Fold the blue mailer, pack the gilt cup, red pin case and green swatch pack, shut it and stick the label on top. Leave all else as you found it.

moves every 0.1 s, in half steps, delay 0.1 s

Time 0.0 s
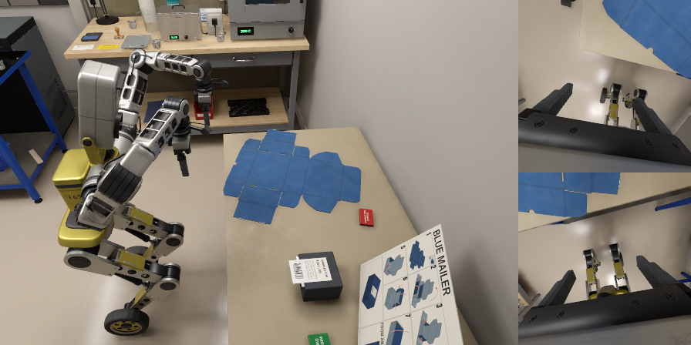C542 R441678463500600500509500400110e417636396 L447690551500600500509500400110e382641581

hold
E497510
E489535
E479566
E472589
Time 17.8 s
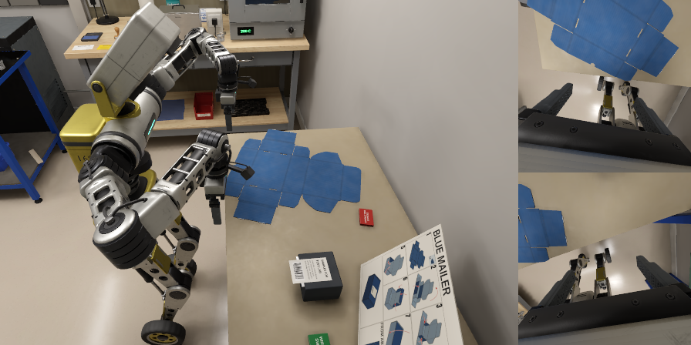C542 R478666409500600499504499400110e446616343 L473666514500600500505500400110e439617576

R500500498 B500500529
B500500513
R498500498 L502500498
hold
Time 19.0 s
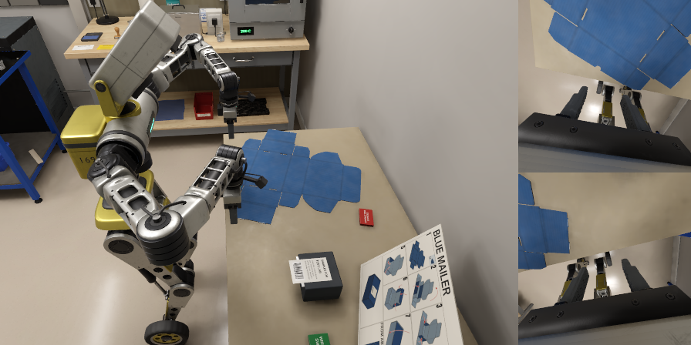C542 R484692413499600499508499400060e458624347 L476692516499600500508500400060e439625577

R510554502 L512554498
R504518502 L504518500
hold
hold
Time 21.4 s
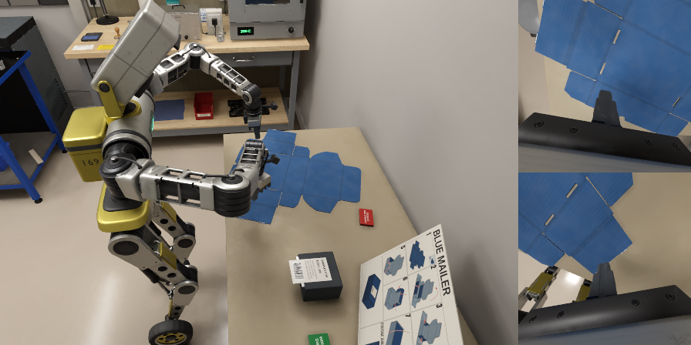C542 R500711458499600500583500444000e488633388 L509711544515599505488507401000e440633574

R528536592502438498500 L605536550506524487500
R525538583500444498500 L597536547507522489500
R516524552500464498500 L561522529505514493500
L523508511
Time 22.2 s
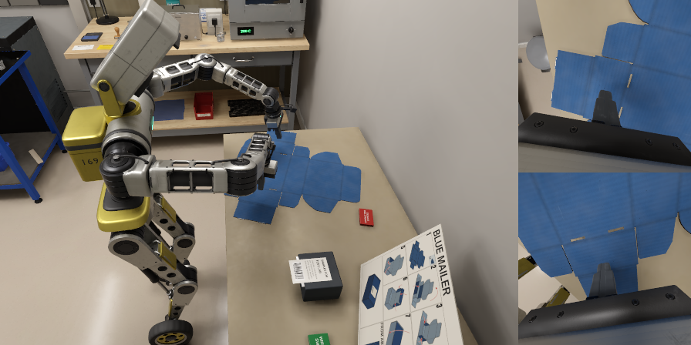C542 R504717472500600500597500475000e490639405 L525717551522597506476512404000e448640567

R500544500 L498544502
R500582502 L498584504
R498576502 L498578504
R500538500 L500538500500498502500
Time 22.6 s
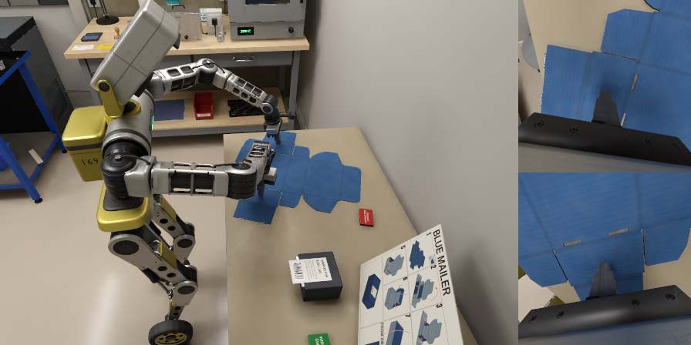C542 R504729472500600500597500474000e489646408 L525729552522597506476512404000e449646565

R499514492500496500500 L491512493498496504500e505500494
R500514484500492502500 L480512486495494511500
R500514466500486502500e501496474 L457514475491488523500
R500514450498480500500 L438514463488480531500
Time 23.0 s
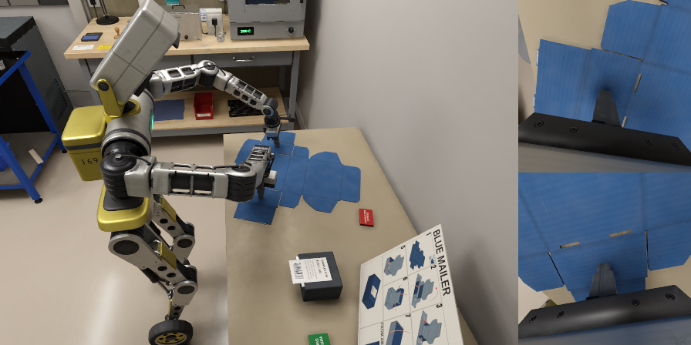C542 R504729469500600501598500482000e489646405 L520729549512599503482506402000e450646564

R499514437498476500500 L423514451489476527500
R500514434498472502500 L414514446494472519500
R500514432498470502500 L406512441496470514500
R501514436498470502500 L408512439497470508500e473488527
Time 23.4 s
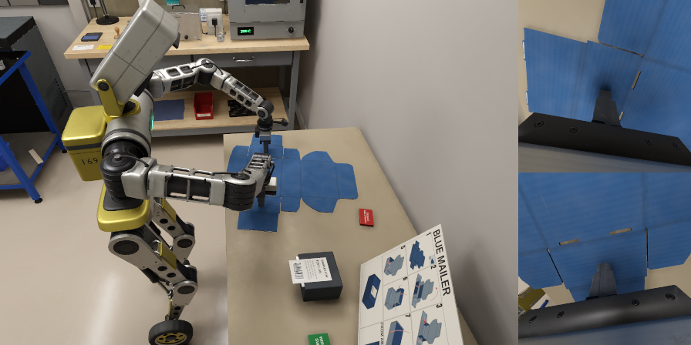C542 R504729458501600501600499499000e489644394 L506730540502600501500501400000e446644568

R499514441498472502500 L414512442498474504500e480490520
R500514450498476500500 L425512449500478504500e484496514
R501514460498484500500 L444512463500482504500e491502507
R502502500500500500500 L502502500500500500510
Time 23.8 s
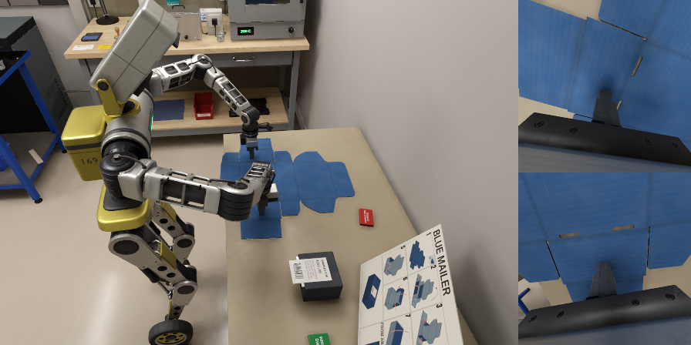C542 R504729450501600502599499517000e487643387 L494730531501600500513500401000e443642571

L504502502500500500505
hold
hold
hold
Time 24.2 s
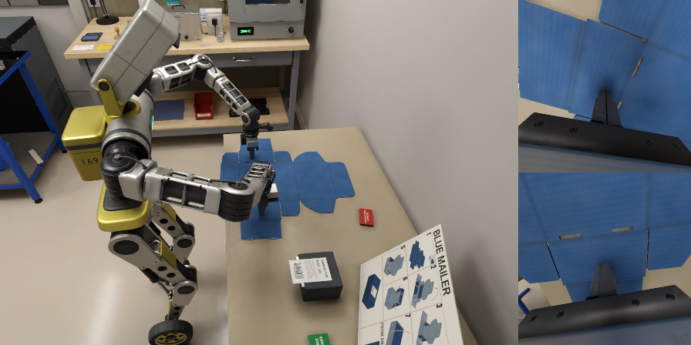C542 R505729451501600502599499514000e487643388 L494730531501600500513500401000e443642571

R500498498 L500498500
R500484498 L500484500
R494470503 L502470498
R461470526500506500500 L512474483494502499500
R424480546498510502500 L524490467488504499500
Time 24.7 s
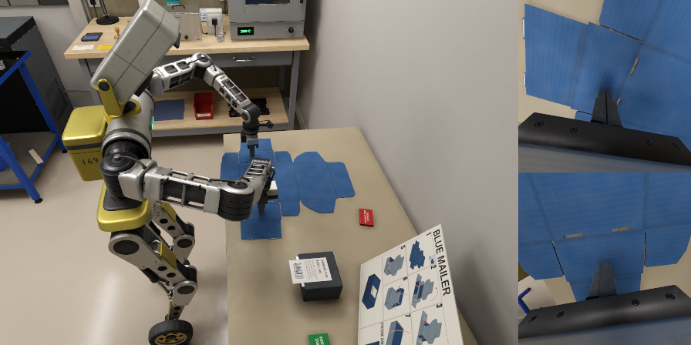C542 R501725453501600502599499512000e487640388 L495725530501600499512499401000e443641571

R407488558498510502500e510494551 L533500459486504498500
R405490560498510502500 L533502459486504500500
R406496562498510502500 L531500459486506500500
R408500566 L531500459486506498500
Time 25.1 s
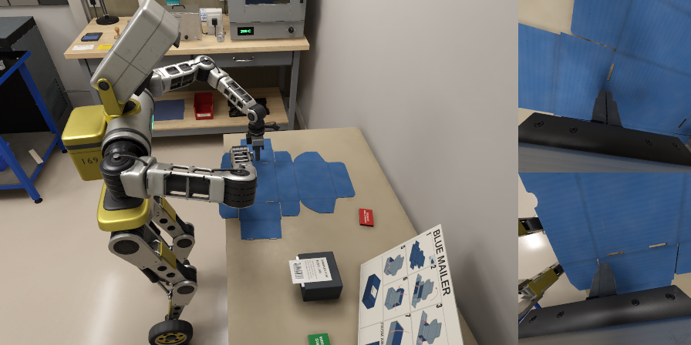C542 R482723465500600500600500505000e489640399 L502725521501599488509488401000e447643567

R411506570500502500500 L533498459486506498500
R413510573 L533498461486504498500
R413512573e487520593 L531500461486504500500
R422512568e482518587 L528500463486504500500e521510474
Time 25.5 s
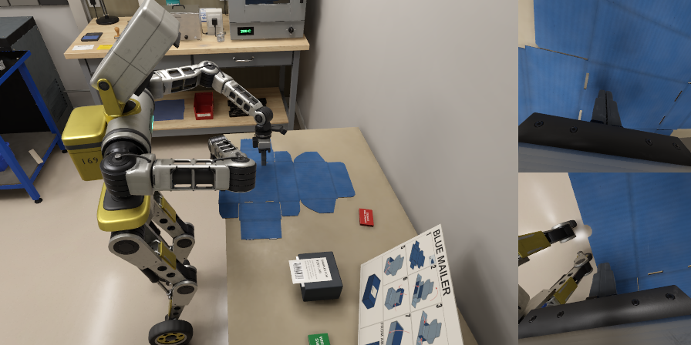C542 R463724481500600500600500504000e488645418 L509725513501598478505478403000e451647562

R451508541e486512555 L517500476492504499500
R482502514
hold
L500502500
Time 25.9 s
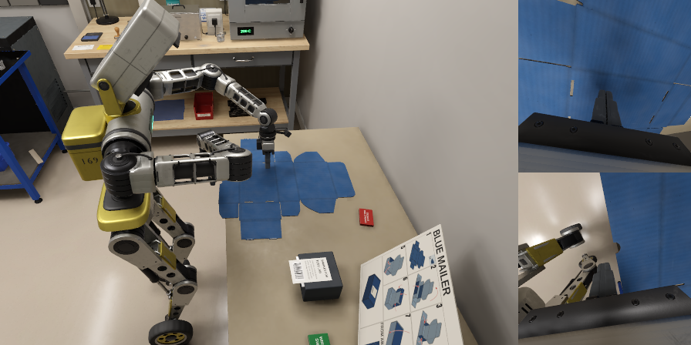C542 R456725486500600500600500504000e486646425 L511725510501597475503475403000e453647560

hold
hold
R506518501 L500518500
R514534500 L500534502
R516530500 L500536502
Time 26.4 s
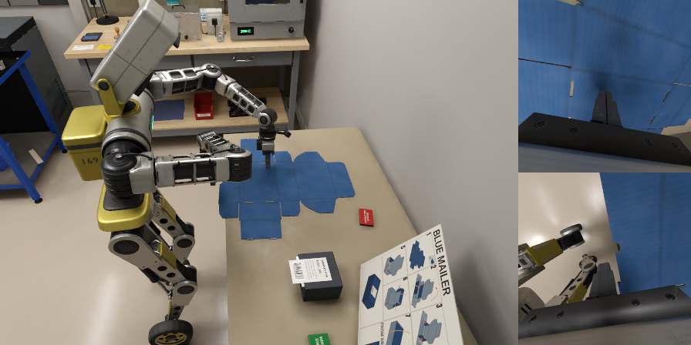C542 R457728486500600500600500504000e486648425 L511727510501597475503475403000e453649559

R518512502 L502526502
R518504502 L500522500
R520500500
R514492500
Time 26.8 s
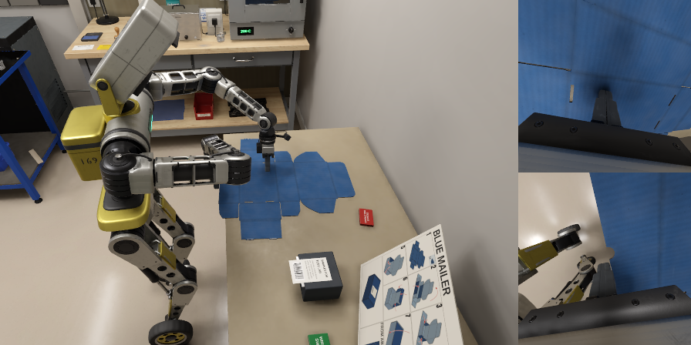C542 R460730486500600500600500504000e486649424 L511729510502597475503475403000e453650559

R514482502
R516468504 L496520500500500502500
R522458504
R530450503
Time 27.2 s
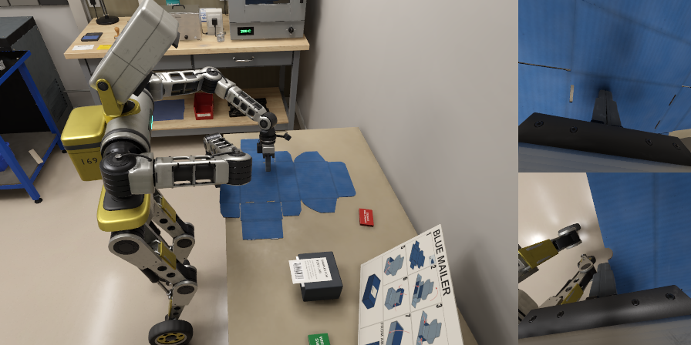C542 R462726486499600499600501504000e487646423 L512729510502597475504475403000e453650558

R540444505
R554446506
R564456507
R574478506e503482488
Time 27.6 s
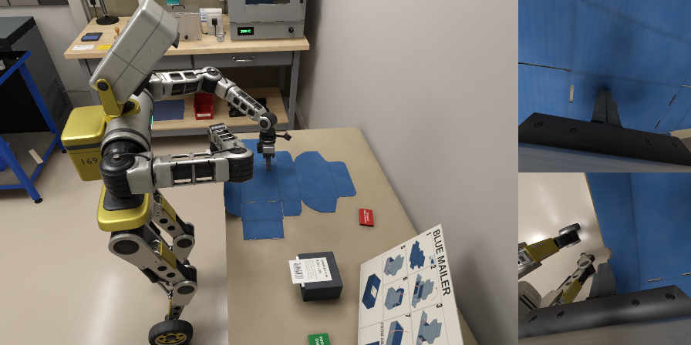C542 R468715486499600499600501504000e488640419 L512729510502597475504475403000e453650558

R580502507e501494490
R580518503e503504494
R572520502
R566526502
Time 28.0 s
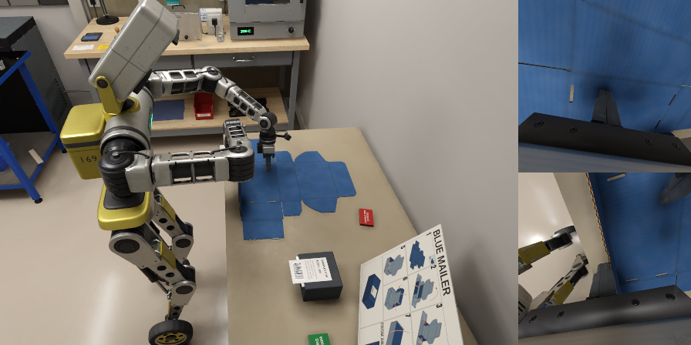C542 R483715487499600500600501504000e489640418 L512729510502597474503474403000e453650559

R560534503
R546540501
R532540500
R522536499
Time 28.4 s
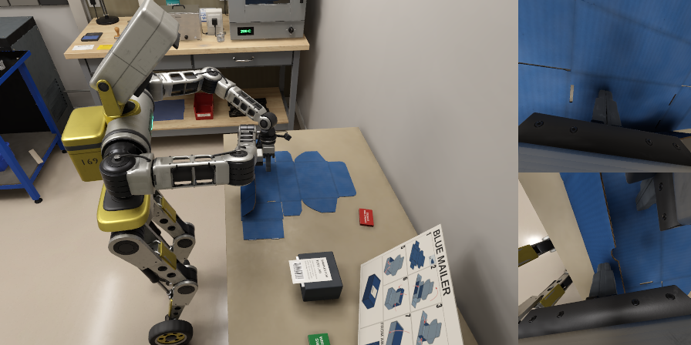C542 R493720488499600500600501504000e488644419 L512729510502597475503474403000e453650559

R518536498
R516534498
hold
hold
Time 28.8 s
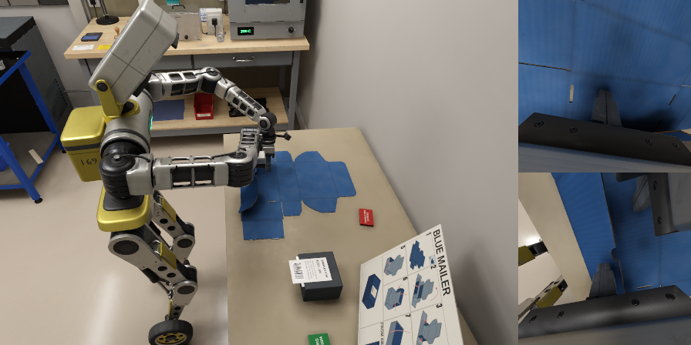C542 R494722488500600500600500504000e488646420 L512729510503597475503475403000e453650559

R508524499
R502510498
R496496498
R484480498
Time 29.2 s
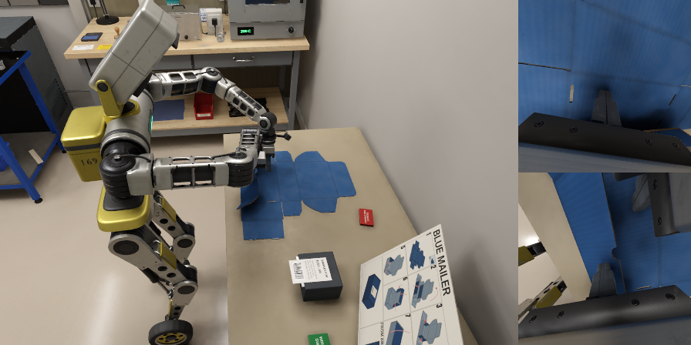C542 R494721488500600500600500504000e488645419 L512729510502597474503474403000e453650559

R470468497e503474492
R458464497e503472492
R452468499500504500500e503474494
R450478498500520500500e502482500
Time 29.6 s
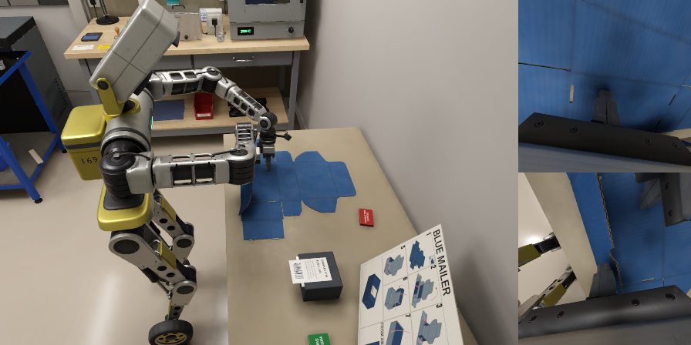C542 R487715487500600500600500504000e489640418 L512729510502597474503474403000e453650558

R450488494500540502500
R452500466500564502500
R459508435500586500500
R466516410500600500500
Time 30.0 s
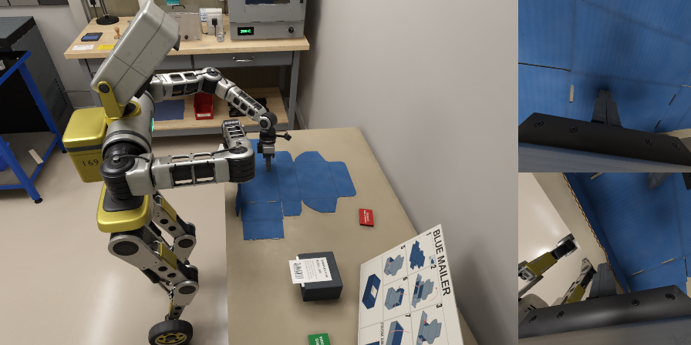C542 R476713482500600500595500468000e489639412 L512729510502597474503474403000e453651559

R475522401500606502500
R485528406500608502500e494514415
R491530422498602502500e492514429
R495522455498564502500
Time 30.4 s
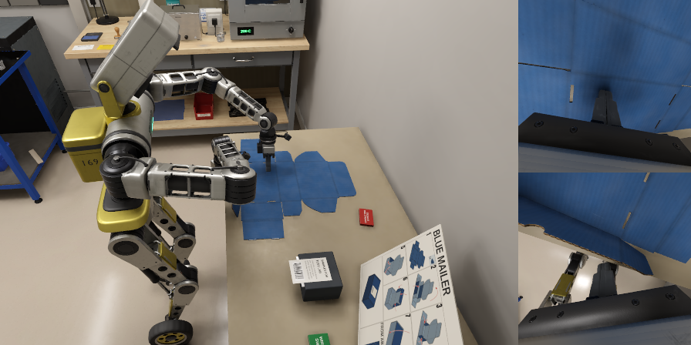C542 R471718462500600500546500411000e489641394 L512729510502597475503474403000e453650558

R500510484500524502500
R502500500500504500500
hold
hold
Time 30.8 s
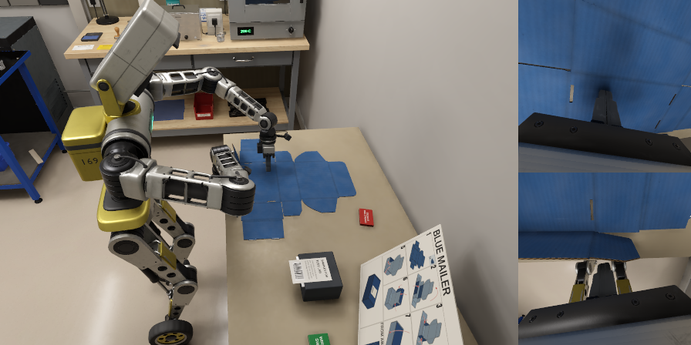C542 R471720459500600500528500404000e488642392 L512729510502597475503474403000e453650559

hold
hold
R504502500
hold
hold
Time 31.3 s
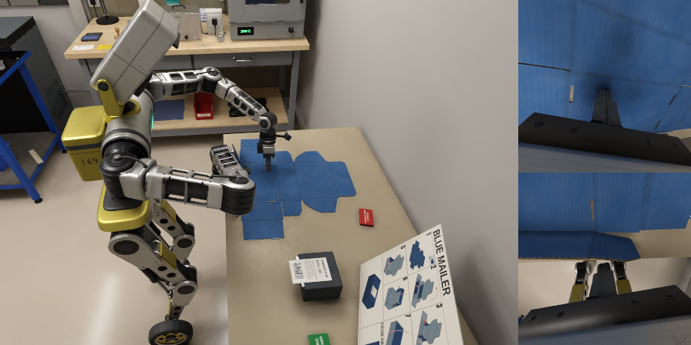C542 R471720459500600500528500404000e488642392 L512729510502597474503474403000e453650559

hold
R507514493478528481500
R514524481462550463500
R533520472484536466500
R556510464516510480500
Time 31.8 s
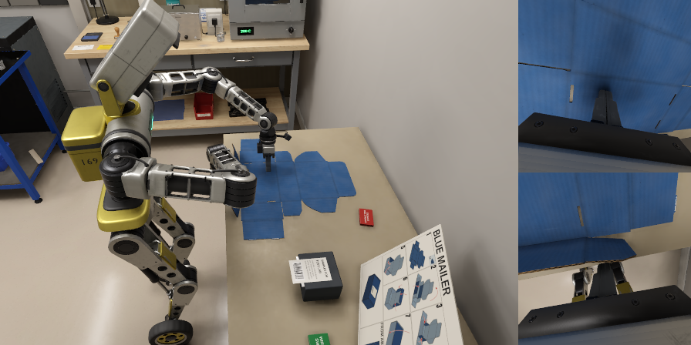C542 R473723456514598483505482402000e489643401 L512729510502597474503474403000e453650559

R568506468537496492500 L494520499
R568504484542492501500e473492384
R570504506541492509500e474492414
R570504524538494516500e480498445
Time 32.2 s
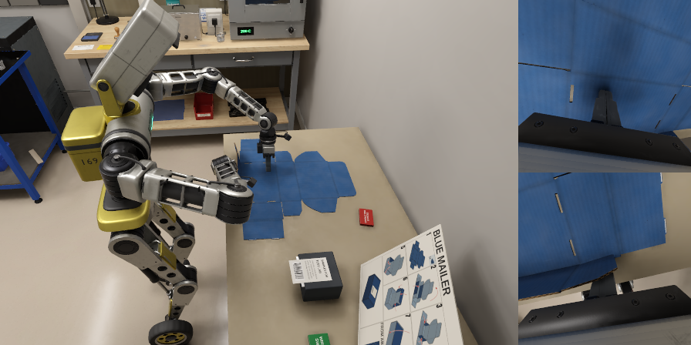C542 R487724451518598508507507400000e485642379 L512729510502597474503474403000e453650558

R561506543530496522500e494510485
R550508558521498527500
R528508570509500531500
R508510573496500532500
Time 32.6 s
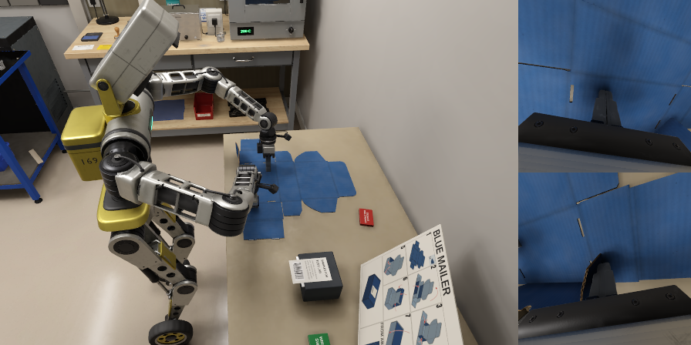C542 R498726462498596527505527404000e486645382 L512729510502597475503474403000e453650558

R486512571485498526500
R471514563475498521500
R463512546472496515500
R465510528477496509500
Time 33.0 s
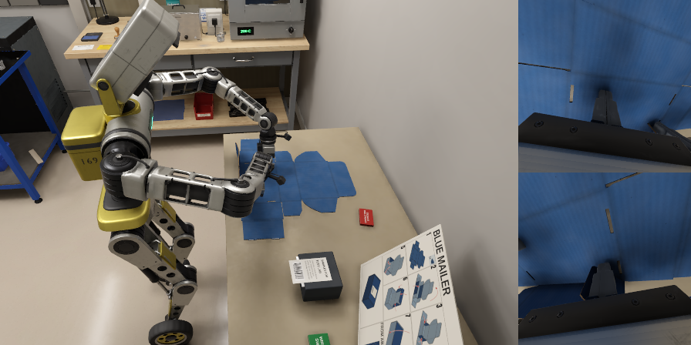C542 R494728474482597515502515401000e489648403 L512729510502597474503474403000e453650558

R474508513483498504500
R485506506490498501500
hold
hold
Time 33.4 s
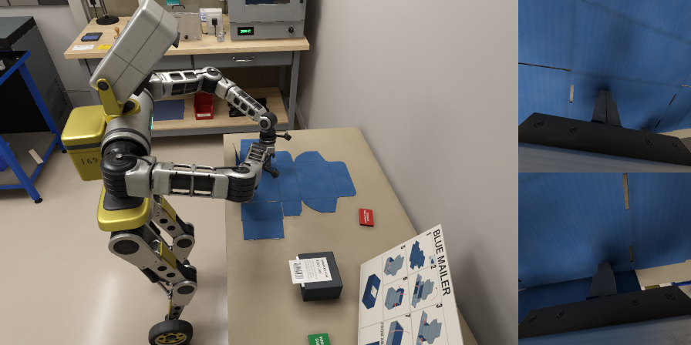C542 R489729477479598504504504400000e489649409 L512729510502597474503474403000e453650558

hold
R504502498502500500500e501494494
R524502487515504496500e502492462
R546502469529506491500
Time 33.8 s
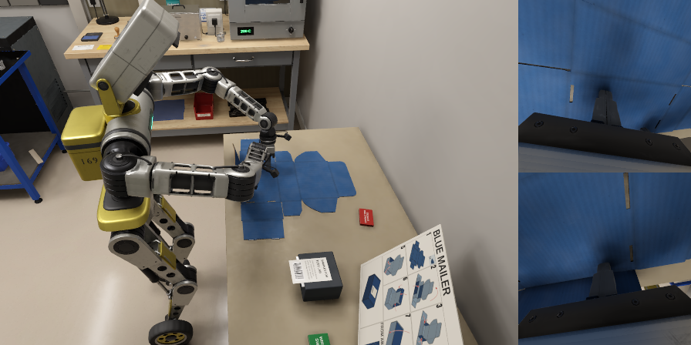C542 R490729477480598505504506400000e489648406 L512729510502597474503474403000e453650558

R550502447534504484500
R540502434529502475500
R516500427515502472500
R506496430503502472500
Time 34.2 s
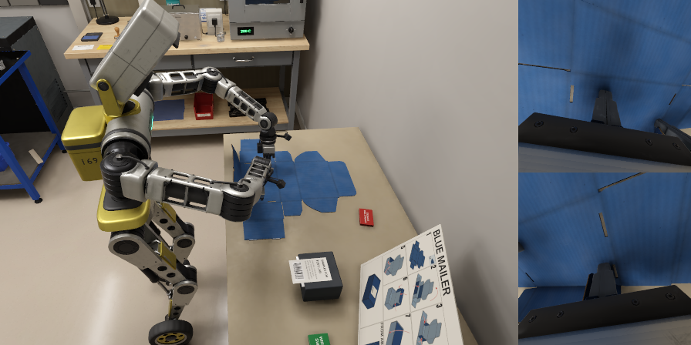C542 R498729463497596527504528404000e486647384 L512729510502597474503474403000e453650558

R535494442492500485500
R576494448480500498500e504476502
R600494451473500503500
R602494453473500505500
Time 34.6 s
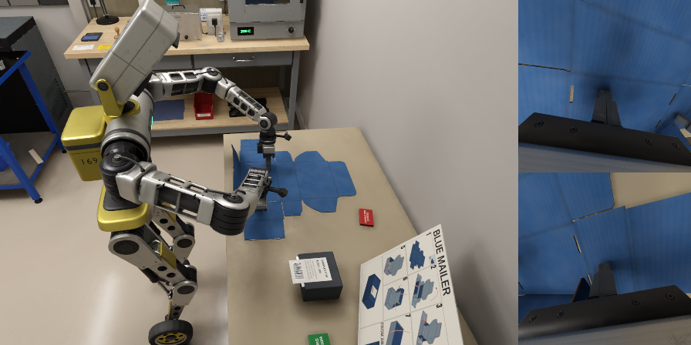C542 R509727452503598519506519402000e486642382 L512729510502597474503474403000e453650559

R600494453473500505500
R592498456475500505500
R557514476
R522530501494502499500
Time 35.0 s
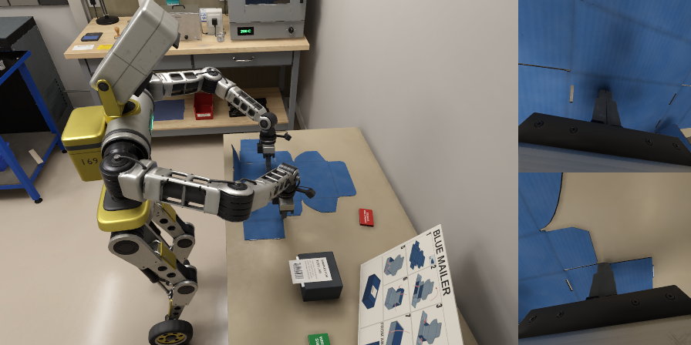C542 R528726443499600501505501400000e488644391 L512729510502597474503474403000e453650559

R503528512
R500514516
R500506518500500500500
R499504522e504498521
